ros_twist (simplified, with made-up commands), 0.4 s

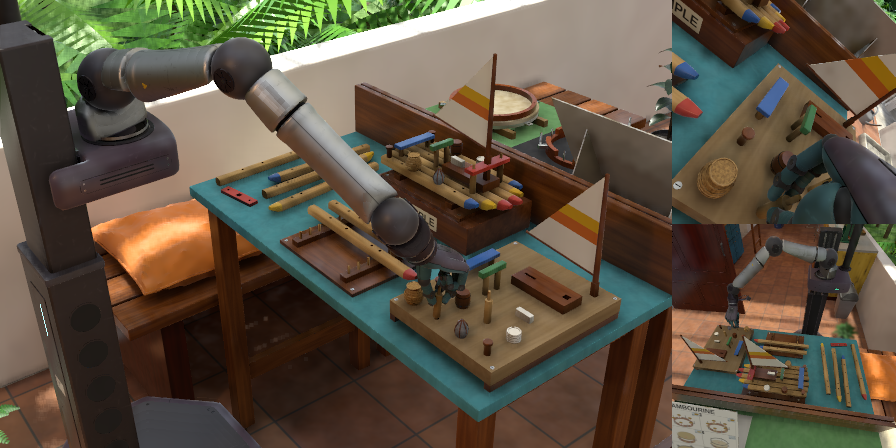R 396 -559 95, 0 0 -100, 100 -1 0, 5, tips 16 37 124, 24 55 125, 6 58 126, -9 40 62, -21 40 56. Base. Camera -476 -1471 986, 50 70 -50, 80 -59 -3

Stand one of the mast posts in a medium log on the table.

twist: {linear: {x: 0.005, y: 0.041, z: 0.111}, angular: {x: 0.00, y: 0.00, z: 0.00}}
gripper: {position: 0.000}
thumb: {thumb_x: 0.000, thumb_y: 0.000, thumb_z: 0.000}
index: {index_x: 0.000, index_y: 0.000, index_z: 0.000}
middle: {middle_x: 0.000, middle_y: 0.000, middle_z: 0.000}
ring: {ring_x: -0.001, ring_y: 0.001, ring_z: -0.009}
little: {little_x: -0.001, little_y: 0.003, little_z: -0.005}
cmd_vel: {linear: {x: 0.000, y: 0.000}, angular: {z: 0.000}}
